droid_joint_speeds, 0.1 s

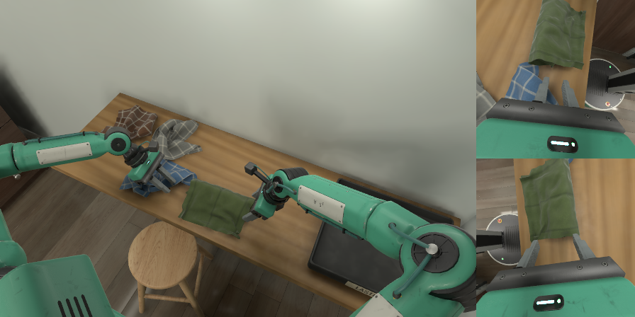R joints 122 23 -134 104 -40 36 129, 558 -27 81, -3 45 -89, 100 9 1, 70. L joints 84 69 -93 112 115 -55 -54, 526 247 49, 6 -64 -77, -100 -8 -1, 27. Torso joints 580. Base. Camera 133 -191 927, 53 26 -80, 44 -90 0

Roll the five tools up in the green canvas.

[0.14, -0.68, -0.03, -0.26, -0.23, 0.25, 0.60, 0.30, -0.01, 0.01, 0.00, 0.00, 0.00, 0.01, -0.02, 0.75, 0.008, 0.000, 0.000, 0.00]
